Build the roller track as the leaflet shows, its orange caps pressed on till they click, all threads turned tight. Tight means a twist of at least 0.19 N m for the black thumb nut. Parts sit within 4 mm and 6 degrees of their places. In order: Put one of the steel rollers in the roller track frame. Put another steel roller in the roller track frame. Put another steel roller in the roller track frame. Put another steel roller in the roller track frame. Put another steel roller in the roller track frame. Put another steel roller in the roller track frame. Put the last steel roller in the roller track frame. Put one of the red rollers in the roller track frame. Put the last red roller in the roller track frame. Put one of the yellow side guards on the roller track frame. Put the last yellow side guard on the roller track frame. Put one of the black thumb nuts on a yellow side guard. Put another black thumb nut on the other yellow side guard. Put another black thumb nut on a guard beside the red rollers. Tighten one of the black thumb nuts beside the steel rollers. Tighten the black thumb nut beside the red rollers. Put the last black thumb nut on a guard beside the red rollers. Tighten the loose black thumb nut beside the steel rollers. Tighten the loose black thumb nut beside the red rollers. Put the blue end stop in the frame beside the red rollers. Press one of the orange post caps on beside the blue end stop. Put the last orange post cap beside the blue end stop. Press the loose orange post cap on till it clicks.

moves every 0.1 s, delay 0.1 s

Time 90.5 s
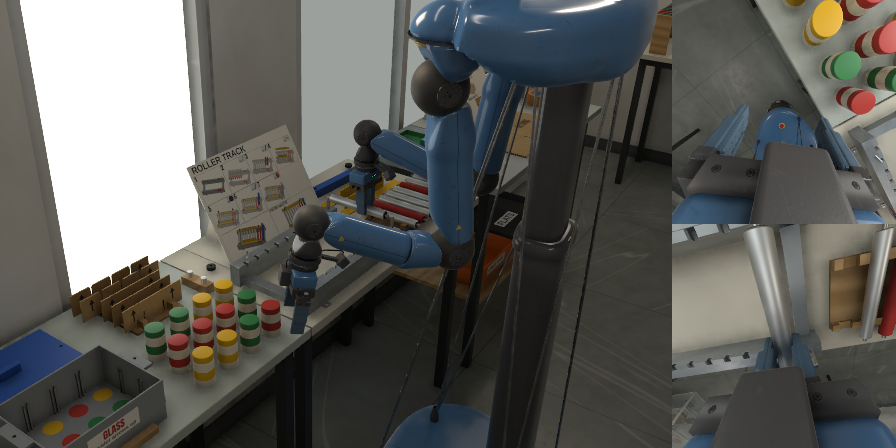C528 R526743719501600501560499580024e598702695 L483738586483599497484500599094e569702601

R461505451
R461504451
R460504451
R460504451
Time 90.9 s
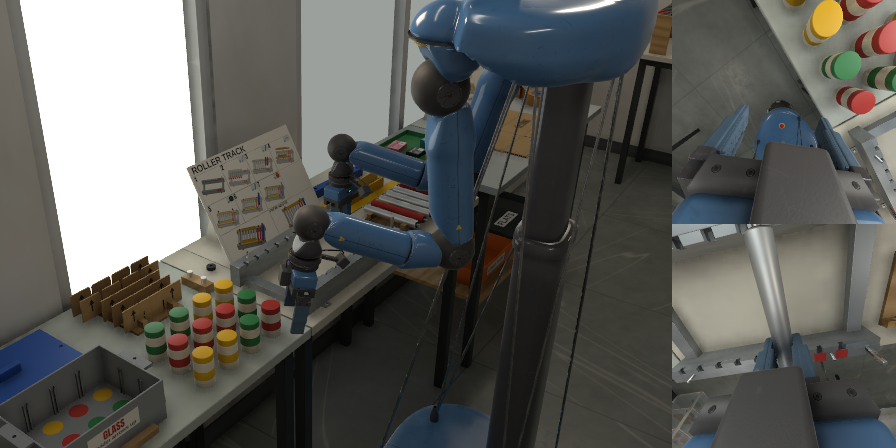C528 R508746698500600501560499580024e584699693 L483738586483599497484500599094e569702601

R461504451
R461504451
R461505452
R462506452
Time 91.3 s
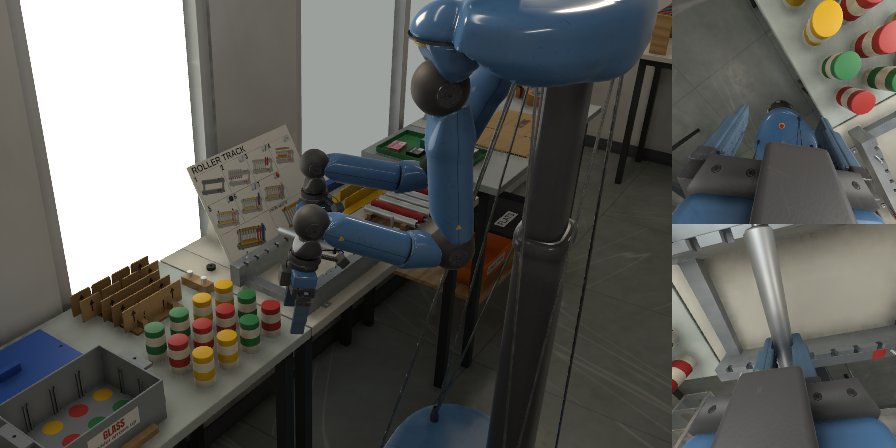C528 R490748677500600500560499580024e567692686 L483738586483599497484500599094e569702601

R464508454
R471510464
R481512476
R491508488
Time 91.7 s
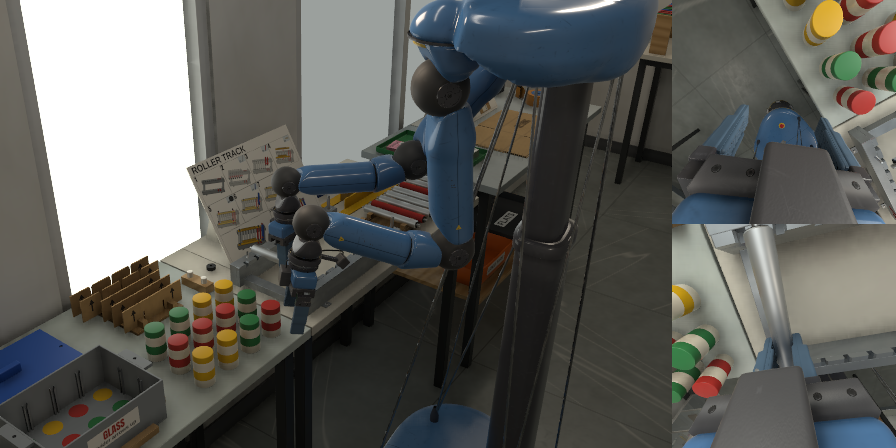C528 R476752661500600500560499580024e552681678 L483738586483599497484500599094e569702601

hold
hold
hold
R499508500
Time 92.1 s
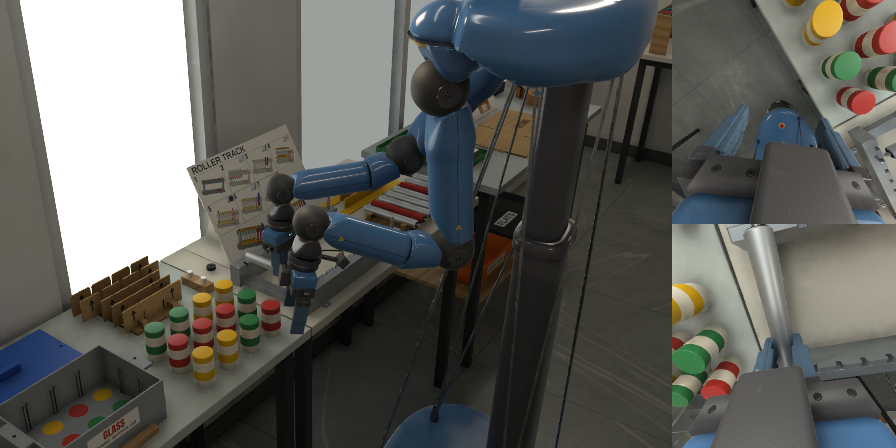C528 R474754659500600500560500580024e551680678 L483738586483599497484500599094e569702601

R499516500
R499517500
R500513500
R500506500
